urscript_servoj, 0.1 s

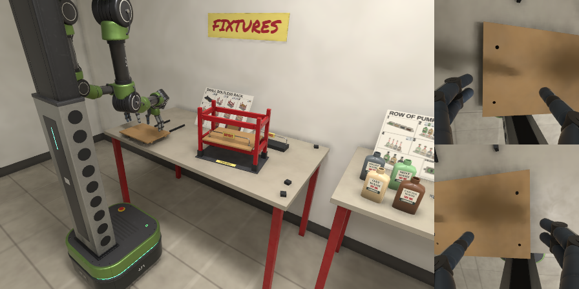R joints -20 -5 90 47 -70 98, 412 2 849, 5 15 -99, 1 -99 -15, 100, tips 0 -59 146, 12 57 147, -12 58 147. L joints 16 -6 89 47 -96 72, 410 212 837, 5 -15 -99, 0 -99 15, 100, tips 0 59 145, 12 -58 146, -12 -58 146. Torso joints 761. Base. Camera -608 -1243 1477, 73 53 -44, 59 -81 1
servoj([-0.3569, -0.0911, 1.5755, 0.8284, -1.2130, 1.7099]) # right
rq_move(54) # right
set_thumb([0.000, -0.059, 0.146]) # right
set_index([0.012, 0.057, 0.147]) # right
set_middle([-0.012, 0.058, 0.147]) # right
servoj([0.2861, -0.1091, 1.5601, 0.8195, -1.6697, 1.2570]) # left
rq_move(54) # left
set_thumb([0.000, 0.059, 0.145]) # left
set_index([0.012, -0.058, 0.146]) # left
set_middle([-0.012, -0.058, 0.146]) # left
set_torso([0.761])
set_base([0.000, 0.000, 0.0000])

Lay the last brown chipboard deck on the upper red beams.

servoj([-0.3571, -0.0888, 1.5392, 0.8378, -1.1886, 1.6831]) # right
rq_move(53) # right
set_index([0.012, 0.058, 0.147]) # right
servoj([0.2887, -0.1077, 1.5574, 0.8188, -1.6700, 1.2541]) # left
rq_move(53) # left
set_base([0.000, 0.000, -0.0002])
